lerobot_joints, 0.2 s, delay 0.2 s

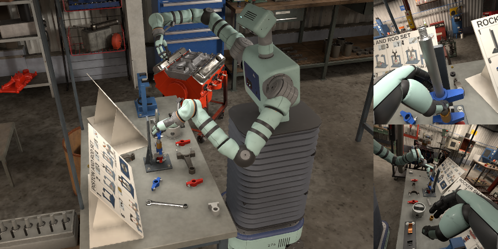R joints 118 94 -107 84 -54 97 111, 454 -338 337, -39 27 -88, 57 82 0, 25, tips 13 20 105, 20 58 105, 6 58 106. L joints 46 34 -23 112 53 -98 107, 583 122 171, 25 -48 -84, -93 -37 -6, 21, tips 13 -22 104, 20 -55 105, 5 -55 106. Torso joints 217. Base. Camera 755 1500 1074, -18 -83 -53, -97 22 -2
{"right_j1.pos": 118.1, "right_j2.pos": 93.7, "right_j3.pos": -106.7, "right_j4.pos": 84.1, "right_j5.pos": -54.0, "right_j6.pos": 96.9, "right_j7.pos": 111.1, "right_grip.pos": 31, "right_thumb_x.pos": 12.7, "right_thumb_y.pos": 20.1, "right_thumb_z.pos": 104.5, "right_index_x.pos": 20.0, "right_index_y.pos": 57.9, "right_index_z.pos": 105.2, "right_middle_x.pos": 5.6, "right_middle_y.pos": 58.1, "right_middle_z.pos": 105.8, "left_j1.pos": 45.8, "left_j2.pos": 33.6, "left_j3.pos": -22.8, "left_j4.pos": 111.8, "left_j5.pos": 53.4, "left_j6.pos": -97.8, "left_j7.pos": 107.4, "left_grip.pos": 26, "left_thumb_x.pos": 13.3, "left_thumb_y.pos": -21.6, "left_thumb_z.pos": 104.3, "left_index_x.pos": 20.4, "left_index_y.pos": -55.1, "left_index_z.pos": 105.4, "left_middle_x.pos": 4.7, "left_middle_y.pos": -55.1, "left_middle_z.pos": 105.7, "t1.pos": 216.5, "forward.pos": 0.0, "left.pos": 0.0, "turn_left.pos": 0.0}

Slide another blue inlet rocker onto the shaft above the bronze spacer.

{"right_j1.pos": 118.1, "right_j2.pos": 93.7, "right_j3.pos": -106.7, "right_j4.pos": 84.1, "right_j5.pos": -54.0, "right_j6.pos": 96.9, "right_j7.pos": 111.1, "right_grip.pos": 32, "right_thumb_x.pos": 12.9, "right_thumb_y.pos": 20.2, "right_thumb_z.pos": 104.6, "right_index_x.pos": 20.0, "right_index_y.pos": 58.6, "right_index_z.pos": 105.2, "right_middle_x.pos": 5.5, "right_middle_y.pos": 58.1, "right_middle_z.pos": 105.8, "left_j1.pos": 42.0, "left_j2.pos": 32.9, "left_j3.pos": -24.7, "left_j4.pos": 110.1, "left_j5.pos": 47.5, "left_j6.pos": -91.1, "left_j7.pos": 104.8, "left_grip.pos": 8, "left_thumb_x.pos": 13.3, "left_thumb_y.pos": -26.6, "left_thumb_z.pos": 103.3, "left_index_x.pos": 19.3, "left_index_y.pos": -52.1, "left_index_z.pos": 104.4, "left_middle_x.pos": 4.7, "left_middle_y.pos": -53.1, "left_middle_z.pos": 104.7, "t1.pos": 216.6, "forward.pos": 0.0, "left.pos": 0.0, "turn_left.pos": 0.0}
